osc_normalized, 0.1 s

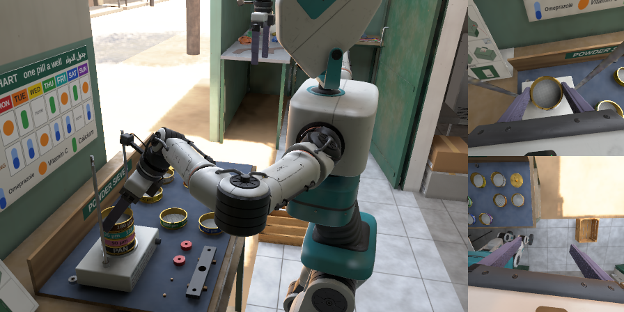R 373 -414 1279, 0 0 -100, 0 -100 0, 128. L 504 376 1022, 57 9 -82, 16 -99 0, 81. Base. Camera -41 1078 1596, 29 -86 -43, -94 -33 3

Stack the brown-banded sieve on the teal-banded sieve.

[0.000, 0.000, 0.000, 0.000, 0.000, 0.000, -1.00, -0.001, 0.003, -0.003, 0.000, 0.000, 0.000, -0.12, 0.000, 0.000, 0.000]
